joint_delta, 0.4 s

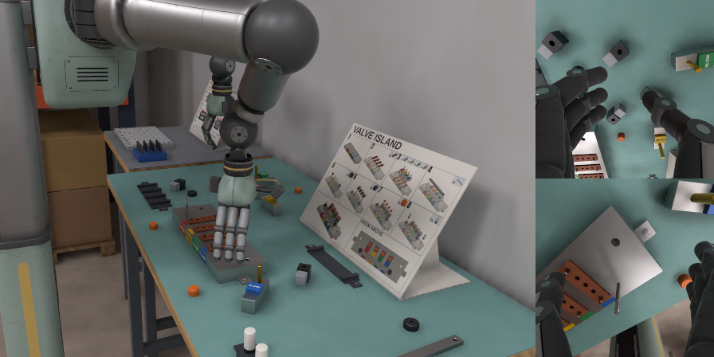R joints 89 63 -123 137 -66 -25 -77, 298 -278 83, 0 0 -100, -57 -83 0, 126, tips 0 -73 146, 23 75 146, 0 74 147, -23 75 146. L joints 101 46 -116 118 -70 -2 -30, 447 228 155, 0 0 -100, 99 -17 0, 35, tips 0 27 145, 23 -26 147, 0 -25 147, -23 -26 147. Torso joints 871. Base. Camera -54 -1141 534, 41 85 -32, 90 -42 4

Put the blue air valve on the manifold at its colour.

R506537500499499506478493t500506499i500491501m500493500r500492500 L500500500501500500501501t500500500i500500500m500500500r500500500 B500500500
